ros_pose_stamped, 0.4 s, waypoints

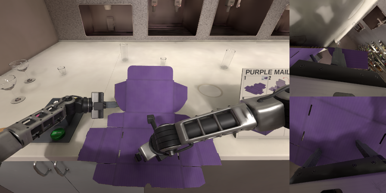R 405 -27 18, 35 18 -92, 52 -85 4, 110. L 592 110 97, 31 -91 -26, 56 -4 83, 0. Base. Head -1 38. Camera 125 -1 510, 79 -1 -62, -2 -100 0
right_pose: {position: {x: 0.4055, y: -0.0267, z: 0.0184}, orientation: {x: -0.942, y: -0.268, z: -0.198, w: 0.037}}
right_gripper: {position: 0.1100}
left_pose: {position: {x: 0.5916, y: 0.1102, z: 0.0975}, orientation: {x: 0.719, y: 0.336, z: -0.065, w: 0.604}}
left_gripper: {position: 0.0000}
base: {forward: 0.0000, left: 0.0000, turn_left: 0.000}
head: {pan: -0.016, tilt: 0.667}

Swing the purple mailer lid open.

right_pose: {position: {x: 0.4015, y: -0.0267, z: 0.0084}, orientation: {x: -0.937, y: -0.272, z: -0.212, w: 0.061}}
left_pose: {position: {x: 0.5315, y: 0.1012, z: 0.1275}, orientation: {x: 0.742, y: 0.274, z: -0.128, w: 0.598}}
left_gripper: {position: 0.0001}
base: {forward: -0.0001, left: 0.0000, turn_left: 0.000}
